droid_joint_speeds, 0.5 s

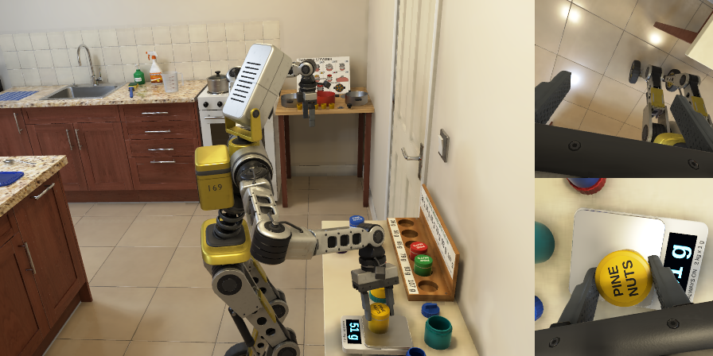R joints 98 94 -113 115 -116 82 -71, 325 -506 78, 4 -34 -94, -99 -11 0, 52. L joints 0 123 19 108 127 -96 25, 333 362 351, 0 0 -100, 0 -100 0, 110. Torso joints 417. Base. Camera -52 -1447 920, 10 91 -41, 99 -14 -6

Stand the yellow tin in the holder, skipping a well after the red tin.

[0.08, -0.23, 0.20, 0.11, 0.16, 0.31, 0.10, 0.61, 0.00, 0.00, 0.00, 0.00, 0.00, 0.00, 0.00, 0.00, 0.000, 0.000, 0.000, 0.000]
